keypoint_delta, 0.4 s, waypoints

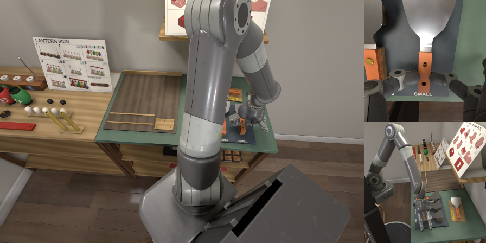R 316 717 470, 3 99 9, 100 -2 -8, 15, tips 0 -22 158, 30 111 168, 0 17 160, -30 111 167. Base. Head -40 56. Camera 771, 0 83 56, 100 0 0

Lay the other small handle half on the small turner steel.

R500506500515499499485499501t500502499i500500500m500497498r500500500 B500500500
